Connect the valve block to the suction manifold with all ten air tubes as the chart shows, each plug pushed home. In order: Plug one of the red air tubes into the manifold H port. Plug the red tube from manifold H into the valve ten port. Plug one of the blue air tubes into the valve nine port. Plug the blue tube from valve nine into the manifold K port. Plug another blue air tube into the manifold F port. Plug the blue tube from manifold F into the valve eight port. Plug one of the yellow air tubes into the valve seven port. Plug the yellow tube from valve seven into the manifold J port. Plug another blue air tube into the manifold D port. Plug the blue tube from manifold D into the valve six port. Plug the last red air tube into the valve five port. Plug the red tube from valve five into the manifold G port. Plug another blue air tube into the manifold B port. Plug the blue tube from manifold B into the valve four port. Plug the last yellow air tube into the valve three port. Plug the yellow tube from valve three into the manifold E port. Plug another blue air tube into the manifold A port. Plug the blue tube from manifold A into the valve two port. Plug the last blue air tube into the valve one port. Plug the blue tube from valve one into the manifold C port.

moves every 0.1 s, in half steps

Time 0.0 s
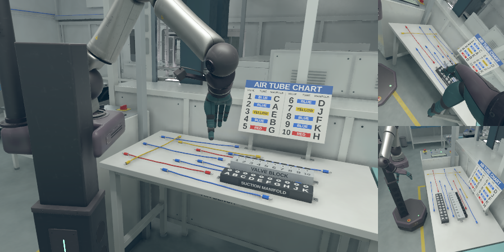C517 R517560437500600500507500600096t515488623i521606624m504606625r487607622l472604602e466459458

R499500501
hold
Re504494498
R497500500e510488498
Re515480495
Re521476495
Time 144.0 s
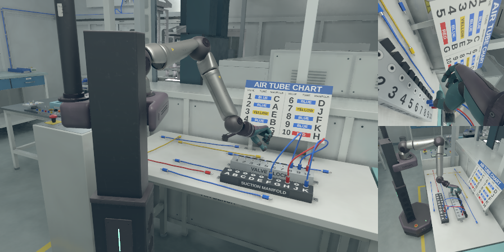C517 R591610534568572489542474587014t517527606i517568608m506543574r490540566l479539559e510503540

R393530600495466517500e446492540
R354538622493456523500e431494548
R314546635490446526500e410490557
R276548636486438531500e397484556
R241548626485430535500e387484552
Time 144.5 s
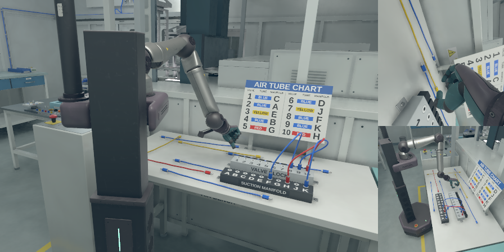C517 R560618559557582504516485598014t517527606i517568608m506543574r490540566l479539559e494501551

R212544606482424538500e375480547
R190542576478420540500e365482541
R181534538477418538500e359480533
R183524500474418538500e361482521
R197516462474420536500e365482511
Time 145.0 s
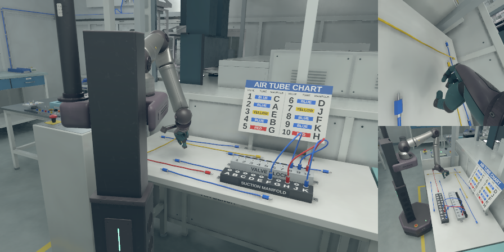C517 R487628574523596514456498590014t517527606i517568608m506543574r490540566l479539559e465497559

R222506433471422533500e374480501
R256498410472428529500e383484493
R294492401475436526500e396486488
R335490400476446521500e411490486
R376488411480456517500e433492486
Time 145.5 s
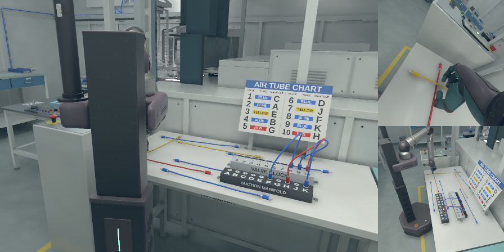C517 R442628557503600502421501561014t517527606i517568608m506543574r490540566l479539559e439494558

R413488429484466512500e452496487
R449492455491478508500e470496492
R476496476
hold
hold
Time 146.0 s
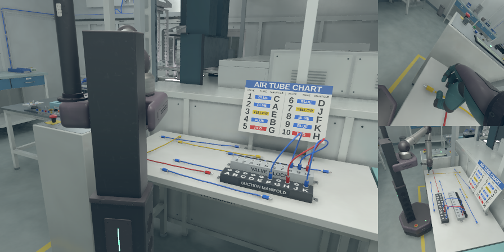C517 R430626547498600494412501548014t517527606i517568608m506543574r490540566l479539559e432493556

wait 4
R504498498
hold
hold
hold
R501514496
R500530494500500503500
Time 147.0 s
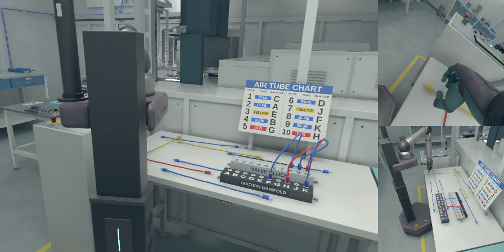C517 R430627547498600494412500548014t517527606i517568608m506543574r490540566l479539559e432493556

R498548493
R499558492499502501500
R500556494499502501500
R501546496
R500530497
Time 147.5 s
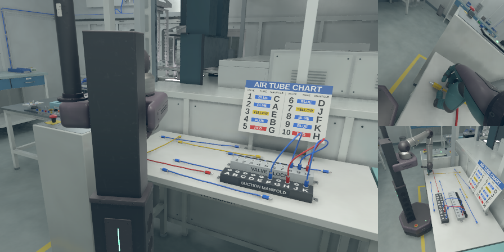C517 R429638546496600493412500548014t517527606i517568608m506543574r490540566l479539559e434505559

R500518497
R501508499
hold
hold
hold
Rt500504500i500495500
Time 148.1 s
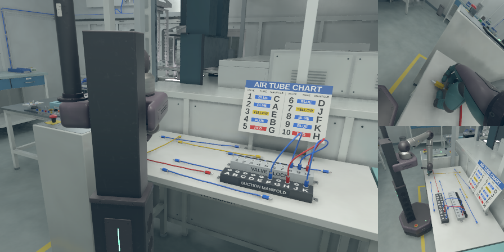C517 R429640546496600494412499548014t517527606i517568608m506543574r490540566l479539559e434507559

hold
Ri501495500
Rt501502500i501495500
R501500496t500502500i500495500
Rt500498500i500495500
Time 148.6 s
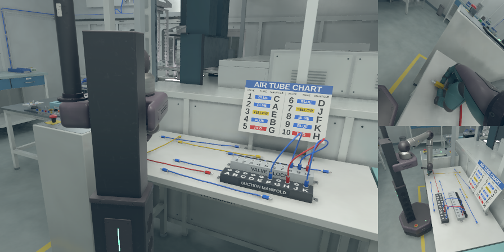C517 R429640546496600494412499548005t517531606i518560608m506543574r490540566l479539559e434507559

Rt500496500i501495500
R501498499t501504499i501496498
R501496499t501515494i502489493m500500498r500500497l500500498
R501490499t503523488i504483487m500500497
R501478499t503523487i505482487m500500497r500500497l501500497
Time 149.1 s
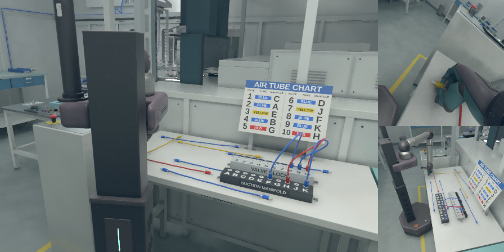C517 R429639545496600493412500548000t518534605i519556605m506543572r490540564l479539558e434507559

R501466499t503522487i504480488m500500497r500500497
R501462499m500500497r500500497l501501498e493464493
R501466499m500500497r500500497l501501498
R501476499t503522485i504480486m500500497r500500497l500500498
Rm500500497l500500498
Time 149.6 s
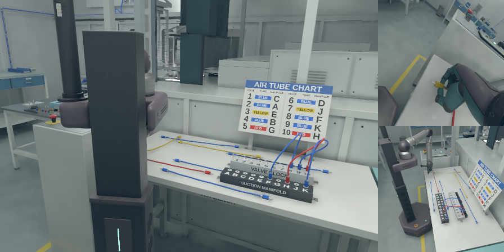C517 R429633546496600494413500548000t517535606i519556607m506543567r490540560l479540554e433500558

Rm500500497r500501497l500500498
hold
Rm500501498l500501498
R501498499
R503492503500504500500m500501498r500501499
R506482508500508500500
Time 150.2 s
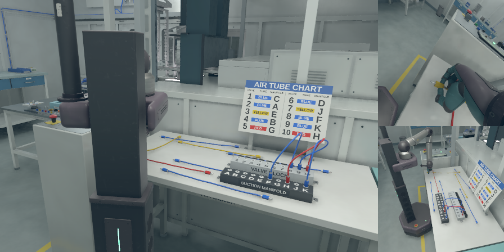C517 R430632546496600494413500549000t517535606i519556607m506545563r490541557l478541551e433500558

R511464518501520499500
R516446527501530499500r499501499l500501500
R522424541501542499500
R527406554503552500500
R532390566503562500500e515376452
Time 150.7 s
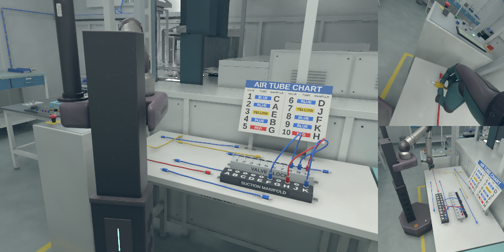C517 R433618554495600496430500571000t517535606i519556607m506545562r490542556l478542551e437486555

R536382574501570499500e509366436
R539378580501574499500
R541378584503574497500
R542380588501574496500
R542384591500572497500
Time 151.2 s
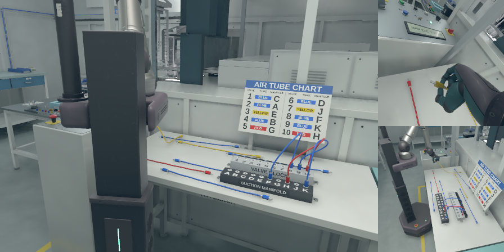C517 R442592573496600499477500597000t517535606i519556607m506545562r490542556l478542551e439458539

R544388595500572497500
R546392599500572497500
R547394603501572496500
R548396606500572497500
R546400608500572497500
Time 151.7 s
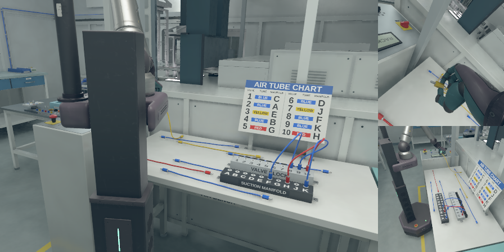C517 R451572592497600501525500597000t517535606i519556607m506545562r490542556l478542551e434444522

R546404610500570497500
R547408613498568496500
R547412613498566496500e435552531
R545420604498560496500t504522484i504480487r500501500
R541428592500552494500
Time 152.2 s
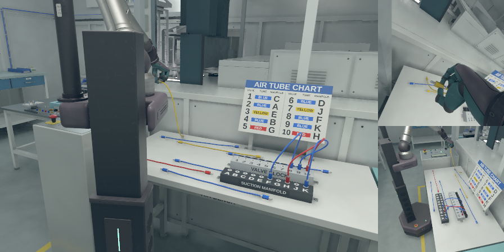C517 R462551618499600500572501569000t517535606i519556607m506545562r490542556l478542551e420452524

R534434573500542497500
R526436555500532497500
R519436533500520500500
R511436518500510500500
R506434505501504499500
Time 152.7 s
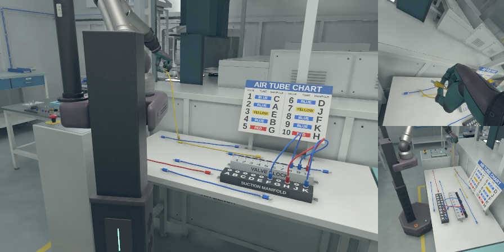C517 R466538628500600500584500555000t518535606i519556607m506545562r490543556l478542551e419457530

R504430501
R503420497
R505412494
R513418488
R522434482
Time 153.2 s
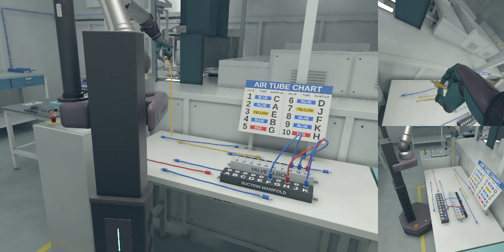C517 R467521628501600501584499555000t518535606i519556607m506545562r490543556l478542551e422452526

R534460474
R543480466
R557494457
R566498449
R578500438
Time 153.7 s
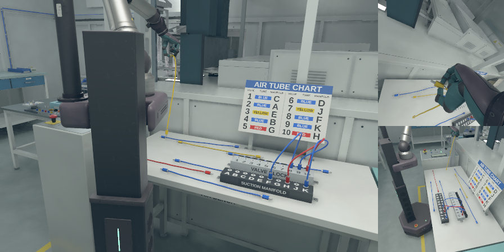C517 R477517620501600500584499554000t518535606i519556607m506545562r490543556l478542551e426447521

R588500431
R600498423
R611498414
R622498405
R630500398
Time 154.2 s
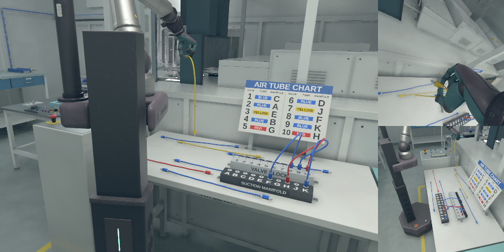C517 R500517603500600501584499555000t518535606i519556607m506545562r490543556l478542551e435439513

R635498395
R637500394
R637498394
R632500396
R624498402
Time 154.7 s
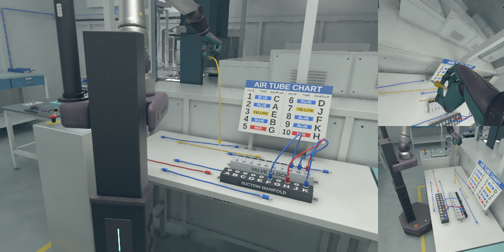C517 R529518581500600501584499555000t518535606i519556607m506545562r490543556l478542551e449433504

R616498408
R603498417t503522483i504480488
R593498425
R581500436
R572506443i505479486
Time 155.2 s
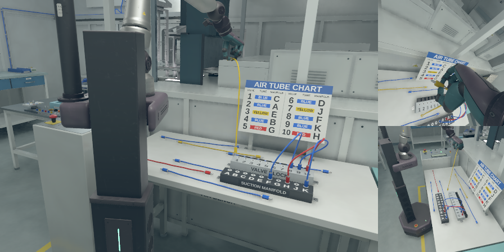C517 R550518565500600500584500555000t518536605i519557609m506545562r490543556l478542551e460432501

R562522451499500499500
R554542457496500496500t502520485i505478483
R550572462491498495500
R547596462488496492500
R550616462485494490500
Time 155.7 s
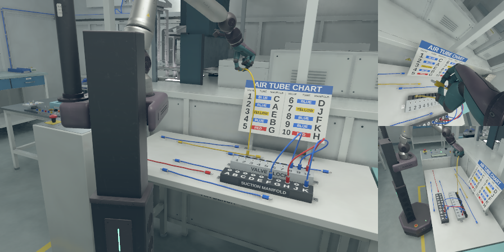C517 R562531556503600495583500556000t518537604i519557609m506545562r490543556l478542551e469435505

R553626459481494486500
R561628455476490482500t503519486
R566626452473488479500
R575622446470484476500
R579616444469484472500
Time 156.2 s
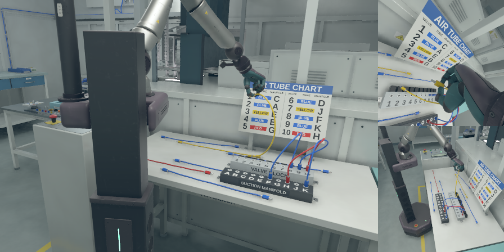C517 R575556547516597479579500562000t518537604i519557609m506545562r490543556l478542551e486445516

R583612442466480470500
R584610441465478467500
R586610439467476465500e587598537
R586612439468474464500t502519487i505478482e587608531
R583614442471472464500e587622526
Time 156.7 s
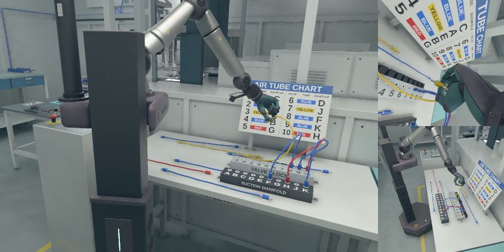C517 R597582532545580460566500575000t518537604i519557609m506545562r490543556l478542551e504465525

R578618448472470465500e579636525
R571620453475468465500e573644517
R563622459479468466500e566654510
R552618466484472473500
R538608475489476477500
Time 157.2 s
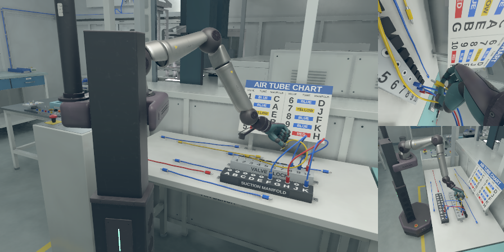C517 R612608523569560461549500587000t518537604i519557608m506545562r490543556l478542551e519495529

R525588484493482483500
R514568491496488489500t502519488
R508542494498494493500
R503526497
hold
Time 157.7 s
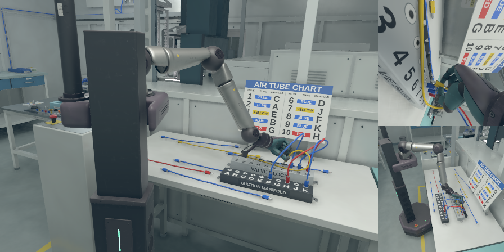C517 R615620521576554464543500590000t518536604i519557608m506545562r490543556l478542551e523513527

R500502500500498500500
hold
hold
hold
hold
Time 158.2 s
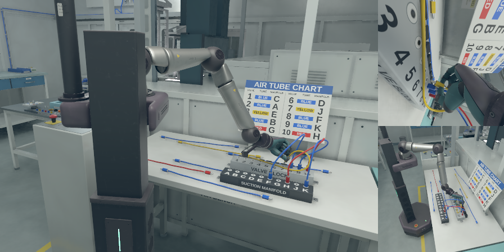C517 R615620522576554464542500591000t518536604i519557608m506545562r490543556l478542551e523513527

hold
R496498499
Rt502519489i505477482
hold
R496496499
hold
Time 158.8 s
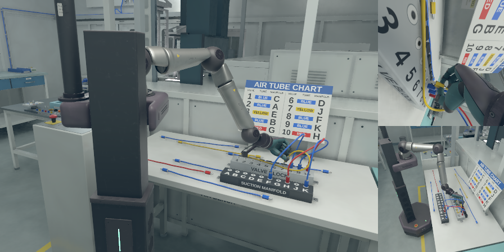C517 R615620522576555464542500591000t517536605i519556608m506545562r490543556l478542551e523513527

hold
hold
R504508498501500501500
R507516498
R505520497503500503500
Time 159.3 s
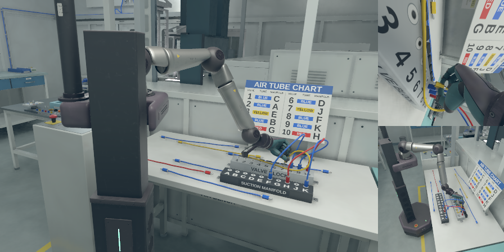C517 R616621522576555465542500591000t516535605i519556607m506545562r490543556l478542551e524514527

R500516497501500501500
R496510499
R494508500
R492508501
R490508499
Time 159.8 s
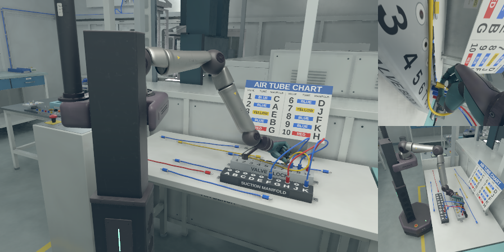C517 R616624522575556465542500591000t516535605i519556607m506545562r490543556l478542551e524516526

R489502501503500505500
R486500498504500511500
R481500497505500515500
R479500497507500517500t506521487i505479484
R479500500507500517500
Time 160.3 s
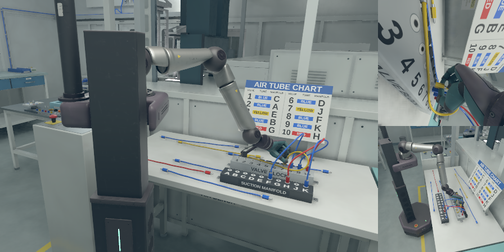C517 R614624523571562467543499590000t515535606i519556607m506545562r490543556l478542551e525512525

R477504499507500517500
R480506498508500518500
R477508499507500517500
R481510497502500507500t505524484i506477483
R484510497496500496500
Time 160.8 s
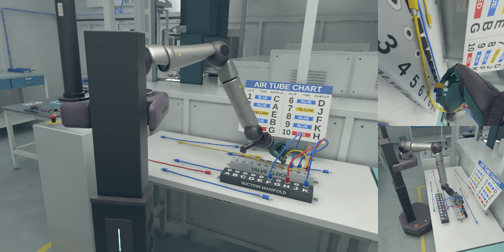C517 R612624523565570470543499590000t516535606i518556608m506545562r490543556l478542551e527508521

R487510497
R487510497496500496500
hold
hold
hold
R490508496499500501500
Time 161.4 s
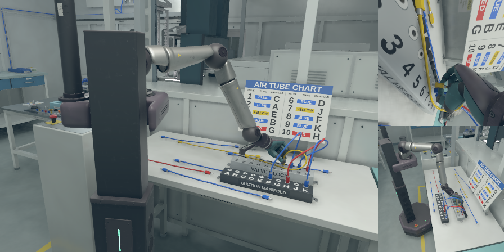C517 R611624523568566469543499590000t515536606i518557608m506545562r490543556l478542551e526510523

R488512495502500494500
R488516495506500484500
R490514496508500475500
R490516496507500474500
R493518496507500483500
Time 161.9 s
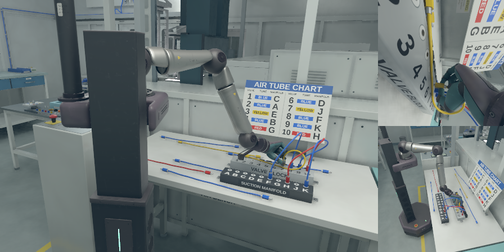C517 R611625523576559471542490590000t515536606i518556608m506545562r490543556l478542551e525516525

R494518495507500493500
R493520496501500499500
R493520496494500498500
R491522498490500494500
R489518498492500488500
